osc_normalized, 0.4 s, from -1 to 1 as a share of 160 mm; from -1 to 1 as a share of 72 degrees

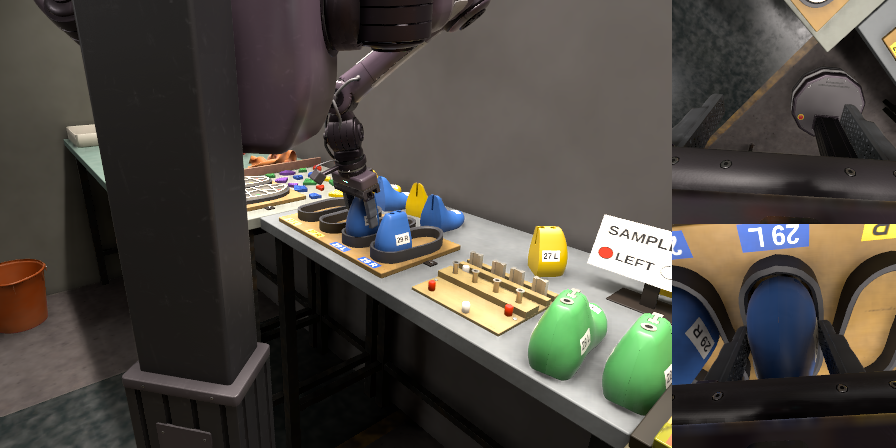R 420 -128 69, 20 -17 -97, 65 76 0, 62. L 482 359 329, 0 0 -100, 0 -100 0, 110. Base. Camera -569 -302 430, 91 22 -35, 23 -97 0

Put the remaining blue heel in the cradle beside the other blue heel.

[-0.001, -0.001, -0.070, 0.000, 0.000, 0.000, 0.05, 0.000, 0.000, 0.000, 0.000, 0.000, 0.000, -1.00, 0.000, 0.000, 0.000]
